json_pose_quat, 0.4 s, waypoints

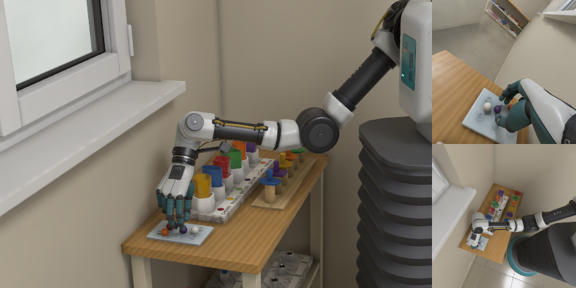R 581 -121 44, 0 0 -100, 45 89 0, 29, tips 15 25 125, 24 69 126, 6 69 125, -10 40 66, -22 39 59. Base. Camera 576 1447 809, -5 -94 -34, -100 7 -5
{"arm": {"position": [0.581, -0.121, 0.044], "rotation": [0.002, -0.231, -0.973, -0.002], "gripper": 0.029, "thumb": [0.015, 0.025, 0.125], "index": [0.024, 0.069, 0.126], "middle": [0.006, 0.069, 0.125], "ring": [-0.010, 0.040, 0.066], "little": [-0.022, 0.039, 0.059]}, "base": [0.000, 0.000, 0.000]}

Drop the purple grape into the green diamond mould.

{"arm": {"position": [0.580, -0.122, 0.025], "rotation": [0.003, -0.232, -0.973, -0.001], "gripper": 0.030, "ring": [-0.010, 0.041, 0.065]}, "base": [0.000, 0.000, -0.001]}
